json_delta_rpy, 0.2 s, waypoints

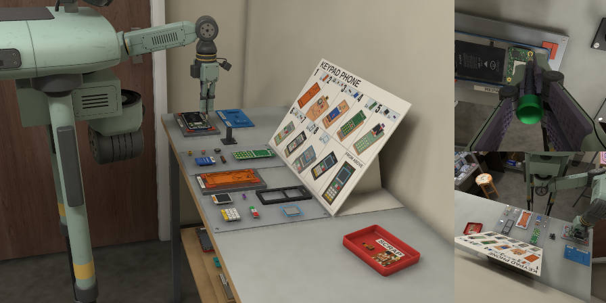R 570 257 934, 0 0 -100, 2 -100 0, 6. Base. Camera 26 -1025 1420, 40 81 -42, 90 -43 3

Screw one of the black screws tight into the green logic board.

{"arm": {"position": {"x": 0.7, "y": 3.5, "z": -2.0}, "rotation": {"roll": 0.0, "pitch": 0.0, "yaw": -31.0}, "grip": 0.00}}
